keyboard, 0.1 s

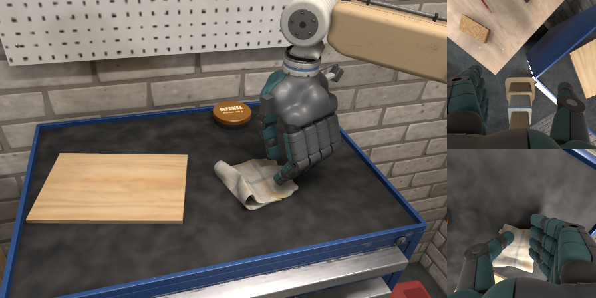R 138 447 566, 1 100 -1, 61 -1 -79, 34, tips 0 -30 180, 43 30 183, 14 30 183, -14 30 183, -43 30 183. L -354 323 237, 0 100 0, 50 0 87, 156, tips 0 97 180, 43 -93 183, 14 -93 183, -14 -93 183, -43 -93 183. Camera 1456, 2 61 79, 100 -4 0

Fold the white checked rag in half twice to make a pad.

R> d1 w1 q3
